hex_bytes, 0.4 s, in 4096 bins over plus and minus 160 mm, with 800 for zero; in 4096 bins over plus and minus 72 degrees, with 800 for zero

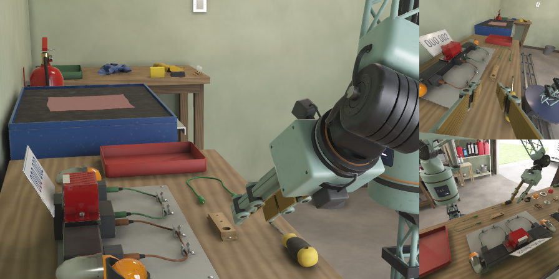R 78 336 930, -38 61 69, 90 7 43, 46. Camera 434, 0 23 97, 100 0 0

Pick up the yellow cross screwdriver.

6D4B0E6C8718773874BD2
